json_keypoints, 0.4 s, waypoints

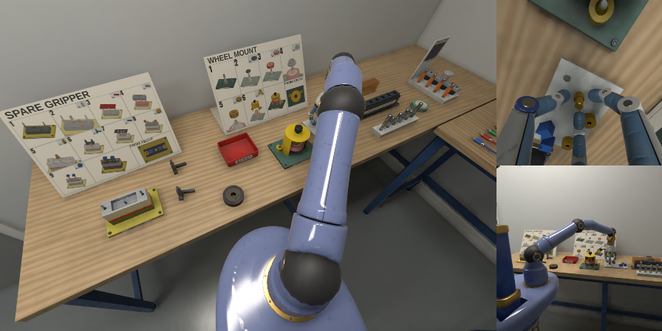R 593 -324 40, 1 0 -100, 99 17 0, 32, tips 0 -23 147, 20 11 147, -22 13 147. Base. Head -14 54. Camera 11 133 666, 57 -14 -81, -24 -97 0
{"arm": {"points": [592.0, -324.1, 159.9, 567.1, -328.6, 39.7, 618.1, -319.8, 40.0], "thumb": [0.0, -22.8, 147.0], "index": [20.4, 11.5, 147.2], "middle": [-21.9, 12.7, 147.1]}, "base": [0.0, 0.0, 0.000], "head": [-0.246, 0.943]}

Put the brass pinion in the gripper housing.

{"arm": {"points": [592.1, -324.1, 159.6, 573.1, -327.6, 39.5, 612.3, -320.8, 39.8], "thumb": [0.0, -17.1, 146.4], "index": [14.6, 8.8, 146.3], "middle": [-16.1, 9.5, 146.3]}}
